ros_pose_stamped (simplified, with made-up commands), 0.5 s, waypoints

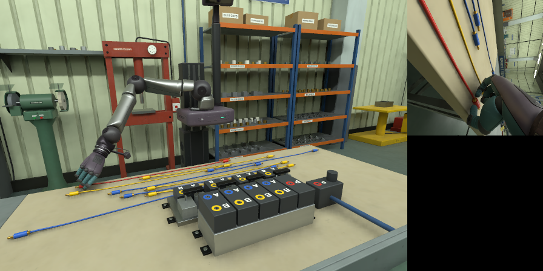R 313 -601 820, -1 -62 -78, 100 -2 0, 10, tips 17 29 106, 18 64 107, 6 44 74, -10 40 66, -21 39 60. Base. Camera 1193 -436 1212, -90 35 -25, 37 93 -3
pose: {position: {x: 0.3135, y: -0.6015, z: 0.8204}, orientation: {x: 0.674, y: 0.661, z: -0.236, w: 0.230}}
gripper: {position: 0.0097}
thumb: {thumb_x: 0.0173, thumb_y: 0.0293, thumb_z: 0.1060}
index: {index_x: 0.0176, index_y: 0.0644, index_z: 0.1073}
middle: {middle_x: 0.0064, middle_y: 0.0435, middle_z: 0.0742}
ring: {ring_x: -0.0099, ring_y: 0.0402, ring_z: 0.0661}
little: {little_x: -0.0215, little_y: 0.0392, little_z: 0.0595}
base: {forward: 0.0000, left: 0.0000, turn_left: 0.000}

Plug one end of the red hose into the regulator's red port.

pose: {position: {x: 0.3135, y: -0.6009, z: 0.8179}, orientation: {x: 0.674, y: 0.662, z: -0.236, w: 0.230}}
gripper: {position: 0.0030}
thumb: {thumb_x: 0.0171, thumb_y: 0.0343, thumb_z: 0.1069}
index: {index_x: 0.0186, index_y: 0.0591, index_z: 0.1074}
middle: {middle_x: 0.0063, middle_y: 0.0435, middle_z: 0.0741}
ring: {ring_x: -0.0099, ring_y: 0.0402, ring_z: 0.0663}
little: {little_x: -0.0212, little_y: 0.0392, little_z: 0.0598}
base: {forward: -0.0002, left: 0.0001, turn_left: 0.000}
